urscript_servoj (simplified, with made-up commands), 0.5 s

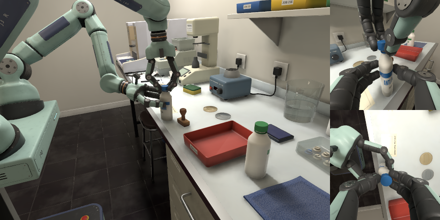R joints -27 42 -12 80 -34 75 15, 650 -69 152, 3 0 -100, 98 -20 3, 18, tips 0 -20 176, 15 19 177, -15 21 177. L joints 4 52 15 126 -9 -64 81, 649 -63 82, 71 -66 -24, -68 -73 -1, 28, tips 0 29 175, 15 -22 177, -15 -22 177. Torso joints 537. Camera 413 -834 401, 27 87 -41, 95 -32 -6
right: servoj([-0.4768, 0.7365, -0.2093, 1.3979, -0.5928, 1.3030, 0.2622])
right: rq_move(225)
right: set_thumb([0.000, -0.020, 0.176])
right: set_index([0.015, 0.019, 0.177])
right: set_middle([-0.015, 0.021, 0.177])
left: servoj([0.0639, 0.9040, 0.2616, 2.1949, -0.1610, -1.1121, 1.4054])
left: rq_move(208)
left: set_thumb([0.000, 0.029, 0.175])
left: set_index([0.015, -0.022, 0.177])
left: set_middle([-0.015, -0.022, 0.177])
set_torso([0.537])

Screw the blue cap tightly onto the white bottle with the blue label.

right: servoj([-0.6066, 0.7919, -0.4256, 1.3628, -0.4553, 1.3259, 1.0697])
right: rq_move(250)
right: set_thumb([0.000, -0.011, 0.173])
right: set_index([0.015, 0.014, 0.175])
right: set_middle([-0.015, 0.010, 0.174])
left: servoj([0.0658, 0.9029, 0.2622, 2.1961, -0.1609, -1.1128, 1.4076])
left: rq_move(232)
left: set_thumb([0.000, 0.011, 0.169])
left: set_index([0.015, -0.008, 0.172])
left: set_middle([-0.015, -0.008, 0.172])
